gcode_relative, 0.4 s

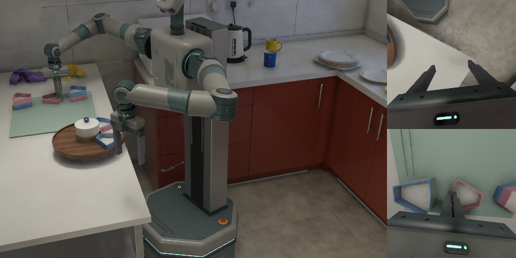R 416 -611 32, 0 0 -100, 91 -42 0, 4. L 544 371 180, 0 0 -100, -26 97 0, 104. Base. Camera 1265 1701 1104, -53 -70 -48, -79 61 0

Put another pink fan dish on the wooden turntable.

T1 G91 G1 X2.8 Y22.9 Z24.6 A0.1 B0.1 C4.8 S0.0
